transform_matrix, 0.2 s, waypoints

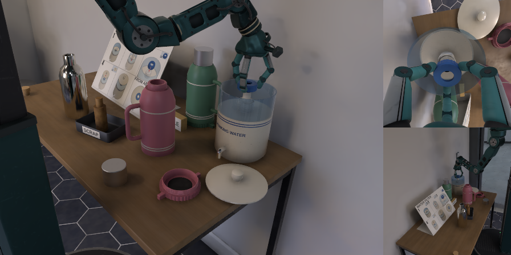R 498 -276 233, 0 0 -100, -65 76 0, 52, tips 0 -33 151, 29 17 152, -30 18 152. Base. Camera -331 -646 571, 72 49 -48, 58 -81 4
matrix: -0.763 -0.646 -0.001 0.498 -0.646 0.763 0.001 -0.276 0.001 0.001 -1.000 0.233; gripper: 0.052; thumb: 0.000 -0.033 0.151; index: 0.029 0.017 0.152; middle: -0.030 0.018 0.152
base: 0.000 0.000 0.000

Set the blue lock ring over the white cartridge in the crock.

matrix: -0.763 -0.646 -0.002 0.499 -0.646 0.763 0.001 -0.279 0.001 0.002 -1.000 0.210; gripper: 0.037; thumb: 0.000 -0.008 0.141; index: -0.002 -0.001 0.135; middle: 0.001 -0.001 0.135
